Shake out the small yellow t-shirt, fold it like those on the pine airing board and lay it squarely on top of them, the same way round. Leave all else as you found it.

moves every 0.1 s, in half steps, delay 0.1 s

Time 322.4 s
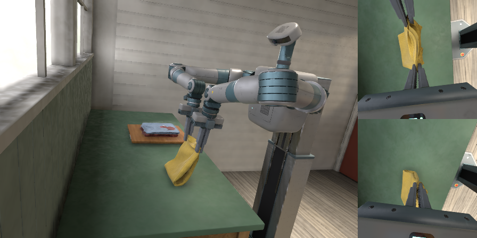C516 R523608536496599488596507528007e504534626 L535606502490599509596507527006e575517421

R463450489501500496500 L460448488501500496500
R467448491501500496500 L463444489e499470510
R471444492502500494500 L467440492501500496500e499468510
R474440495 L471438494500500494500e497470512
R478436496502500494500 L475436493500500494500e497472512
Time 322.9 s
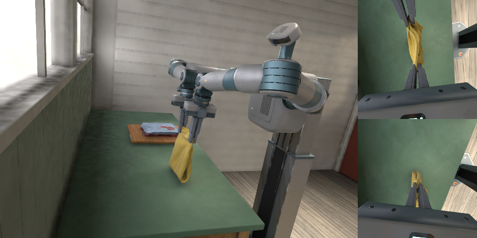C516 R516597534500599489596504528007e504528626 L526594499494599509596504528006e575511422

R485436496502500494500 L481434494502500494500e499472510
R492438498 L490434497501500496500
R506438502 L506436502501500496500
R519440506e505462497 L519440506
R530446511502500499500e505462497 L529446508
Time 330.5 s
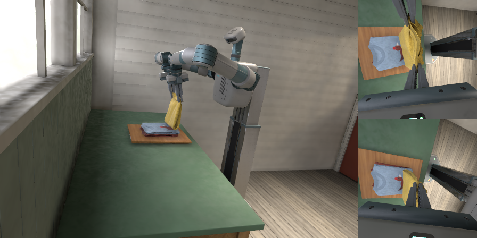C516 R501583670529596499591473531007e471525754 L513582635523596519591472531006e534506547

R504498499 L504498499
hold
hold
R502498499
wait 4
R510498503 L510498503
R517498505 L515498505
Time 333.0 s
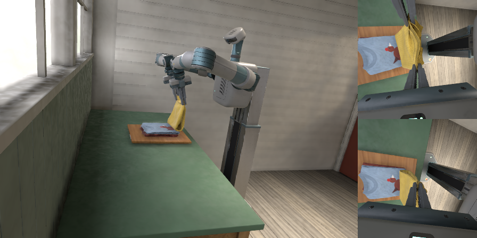C516 R508588672534594499590467527007e471528755 L519587637528594519591467527006e533510547

R467508490 L468508488501500496500
R467506490501500496500 L468506488501500496500
R470504489501500496500 L470504489502498494500
R470504489502500494500 L472504489
R470504489 L472504489502498494500
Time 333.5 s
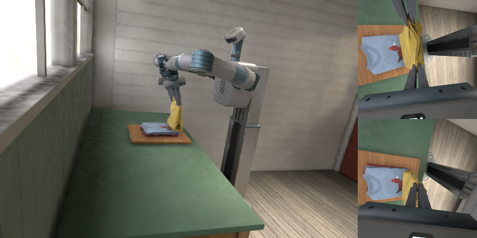C516 R501590669538592500589463527007e471530753 L511589634532593520589464527006e531513547

R470506489501498496500 L474506490
R472506489501498496500 L474506490502500494500
R472508489502498494500 L474508490502500494500e489514509
R472508489502500494500 L474508490502500494500e489514509
R472510489502500494500 L474512490502500494500e489516509
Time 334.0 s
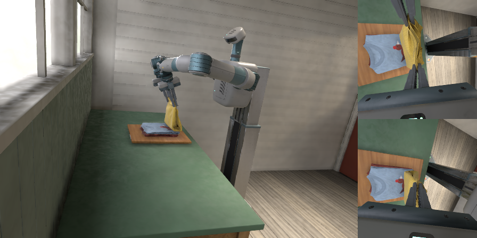C516 R494591667542591502587459527007e470532750 L505590632536591522587459527006e530516548

R472512489504500495500 L474512490502500494500
R474514490 L474514490502498494500
R474514490502500494500 L474514490502498494500
R474516490502500494500 L476516491
R474516490502498494500 L476516491502500494500
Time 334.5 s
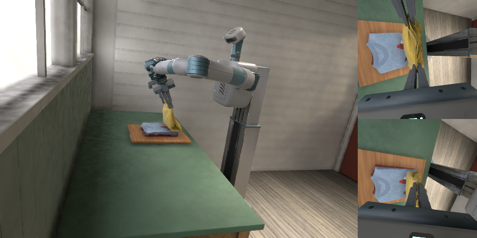C516 R487595664546589503585455527007e469535746 L499594630539589523585455527006e527520550

R476516491501498496500 L476518491502500494500
R478516491501498496500 L478518491502500494500
R478518491502500494500 L480518492502500494500
R478520491502500494500 L480520492
R478520491502500494500 L480520492502500494500
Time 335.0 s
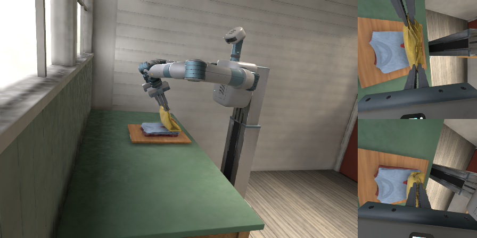C516 R482599662550587505583451527007e469539741 L493598627543587524583451526006e525525553

R478520491501500496500 L480522492502498494500
R480522492501500496500 L481524492502498494500e487520517
R480524492502500494500 L481524492501498496500
R483522493 L483522493501500496500
R485518493503498497500 L487520494501500496500
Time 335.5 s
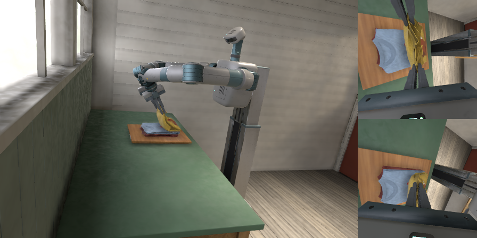C516 R477604660554584506581447526007e469542737 L489603626546585526581447527006e523529555

R490514497 L491514495
R494510498501500498500 L494510498501500498500
hold
hold
hold
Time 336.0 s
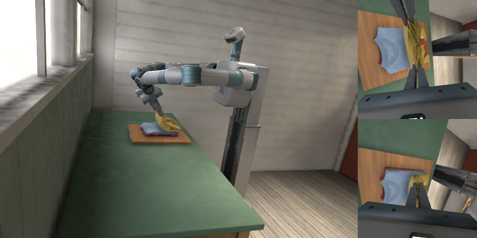C516 R475606660555583507580446526007e469544735 L487606625548584526580446526006e522531557

hold
R499502498 L499502498501500498500
R497508497501500498500 L497506497
R493514496503500497500 L493514496501500496500
R490518497503498497500 L491518495501500496500
R487522496501498496500 L489524495502500494500
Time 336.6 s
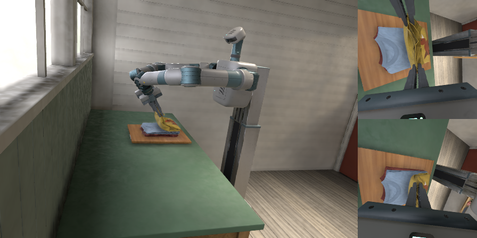C516 R474609659556583508579444526007e469545732 L486608624549583527579444526006e521534558

R485524493502500494500 L487524496502500494500
R485526493502500494500 L487528496502500494500
R487528496504500495500 L487528496502500494500
R487528496 L487528494502498494500
R489528497501500496500 L489528495
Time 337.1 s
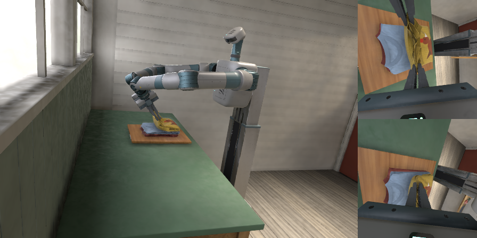C516 R470614658559580509576441525007e469549727 L482614623553580528577441525006e518539562

R489528497501500496500 L489530495501500496500e485526529
R489528497502500494500 L489530497501500496500e484528531
R489528495502498494500 L489530497502500494500e486528533
R489530497 L490532497502500494500e485530535
R490530497501500496500 L491530495502500494500
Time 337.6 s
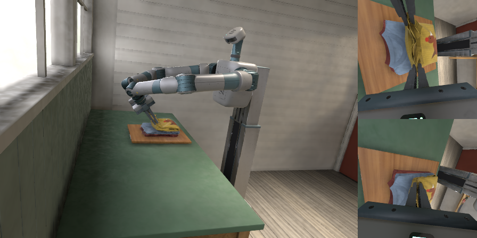C516 R467621657562578510574437525007e470553720 L479621622556578530574437525006e516545567

R492530498503500497500 L492530498
R494528498 L494528498501500498500
R494524498 L494524498
R496518499 L496520499
R498514499 L500514500
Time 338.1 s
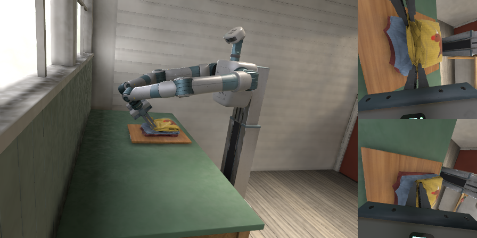C516 R465627656564576511573436524007e472557715 L477627621558576530572435524006e514550571

hold
hold
hold
hold
hold
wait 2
